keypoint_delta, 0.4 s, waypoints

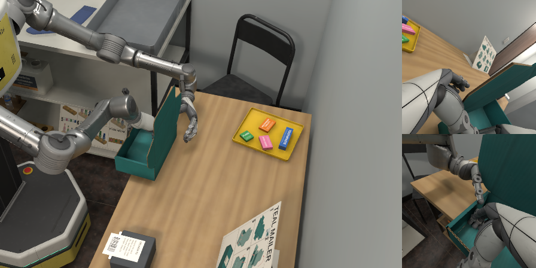R -169 1339 1311, -28 90 34, 96 27 7, 83, tips 11 2 134, 25 101 135, 6 100 136, -10 102 131. L -37 1295 1283, -63 20 -75, -77 -14 62, 104, tips 9 9 133, 25 -111 135, 7 -111 135, -11 -112 131. Base. Camera 2137, 4 72 70, 100 -5 0

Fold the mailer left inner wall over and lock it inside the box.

R491497491504503500496500498t500501500i503499501m500499500r495495501 L494496511501495498501511503t500502499m500500500r500501500 B500500500
